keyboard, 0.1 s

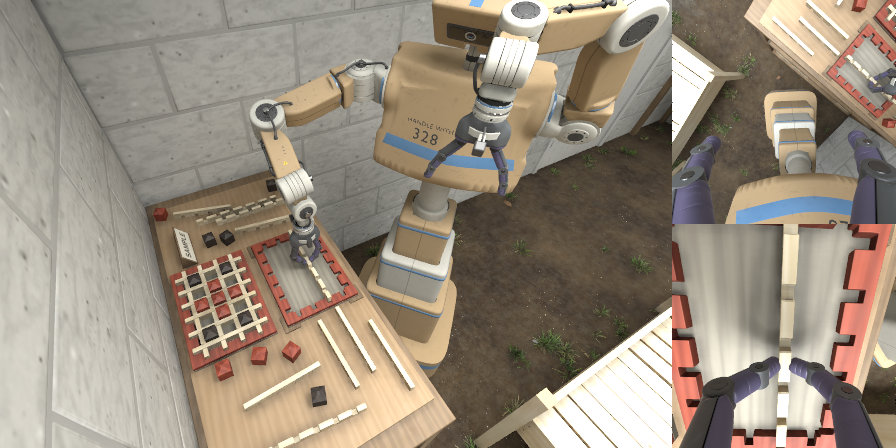R -79 863 657, 3 100 -1, 88 -2 47, 6, tips 0 -11 145, 0 12 146. L 271 447 548, 0 100 0, -93 0 37, 126, tips 0 75 146, 0 -74 147. Base. Camera 1718, 1 73 69, 100 -1 0

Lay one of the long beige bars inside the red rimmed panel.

R> f1 x6
